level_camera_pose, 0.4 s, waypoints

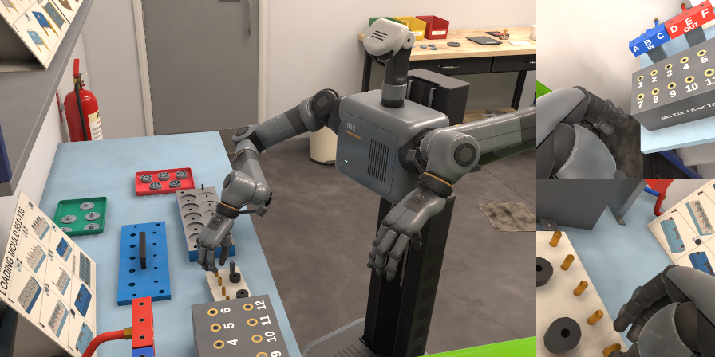R -130 867 1162, -1 100 0, -64 0 -76, 19, tips 16 29 123, 25 64 125, 6 64 124, -13 40 67. L 256 598 840, 0 100 0, 79 -1 61, 96, tips 17 13 122, 29 -106 123, 6 -107 125, -18 -107 121. Base. Camera 928, 0 46 89, 100 -1 0
R467717540499600500436500424019t500500500i500500500m500500500r500500500 L564649460500600500579499561096t500500500i500500500m500500500r500500500 B500500500

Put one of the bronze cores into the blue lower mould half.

R468721540499600499436499423006t500506500i499492500m500492500r500500499
